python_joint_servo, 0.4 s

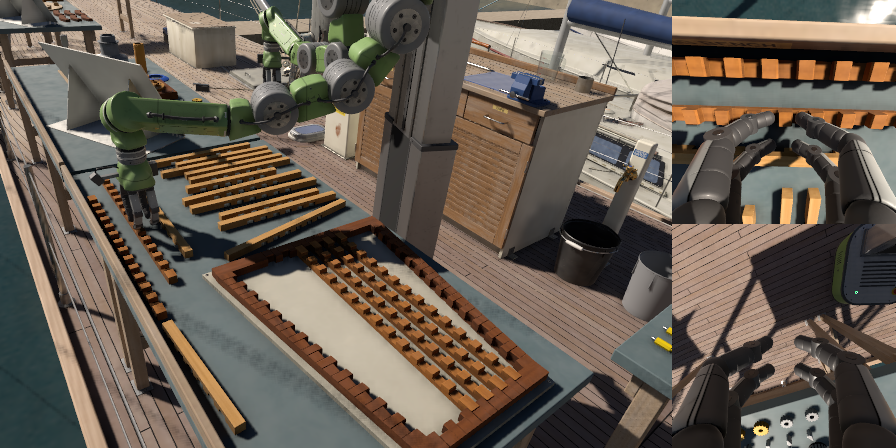R joints 72 -14 80 42 127 139 -35, 215 -608 85, 0 0 -100, 0 100 0, 23, tips 18 -19 146, 18 19 146, -18 19 146, -18 -19 146. L joints -2 35 26 34 141 117 -107, 650 182 26, 0 0 -100, 35 -94 0, 22, tips 18 20 147, 18 -18 146, -18 -17 147, -18 17 147. Torso joints 736. Base. Camera 523 1213 633, -27 -81 -52, -96 28 7
right.servo_j([1.258, -0.237, 1.396, 0.735, 2.214, 2.427, -0.617])
right.gripper.move(0.023)
right.move_thumb(0.018, -0.019, 0.146)
right.move_index(0.018, 0.019, 0.146)
right.move_middle(-0.018, 0.019, 0.146)
right.move_ring(-0.018, -0.019, 0.146)
left.servo_j([-0.026, 0.615, 0.461, 0.585, 2.457, 2.044, -1.870])
left.gripper.move(0.022)
left.move_thumb(0.018, 0.020, 0.147)
left.move_index(0.018, -0.018, 0.146)
left.move_middle(-0.018, -0.017, 0.147)
left.move_ring(-0.018, 0.017, 0.147)
torso.move(0.736)
base.move(0.000, 0.000, 0.000)

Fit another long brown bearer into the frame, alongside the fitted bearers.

right.move_thumb(0.018, -0.019, 0.147)
right.move_index(0.018, 0.019, 0.147)
right.move_middle(-0.018, 0.019, 0.147)
right.move_ring(-0.018, -0.019, 0.147)
left.servo_j([-0.026, 0.595, 0.531, 0.590, 2.410, 2.126, -1.917])
left.move_thumb(0.018, 0.019, 0.147)
left.move_index(0.018, -0.019, 0.146)
left.move_middle(-0.018, -0.019, 0.147)
left.move_ring(-0.018, 0.019, 0.147)
